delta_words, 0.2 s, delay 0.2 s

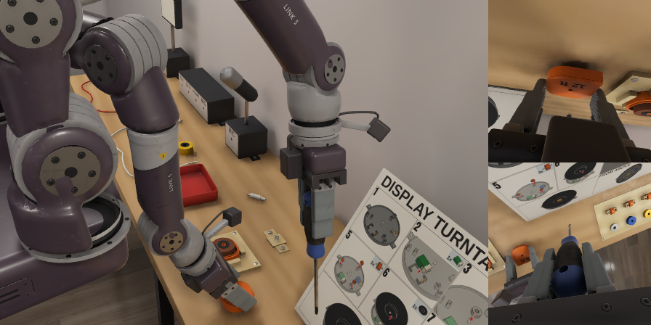R 110 469 610, 7 98 -19, 27 -20 -94, 33. L 1 695 705, 52 81 26, -42 -2 91, 60. Base. Camera 1589, 1 52 85, 100 -1 0

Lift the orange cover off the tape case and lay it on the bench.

R right 0 close 32 L down 11 away 1 tipaway 0 close 4 B500500500
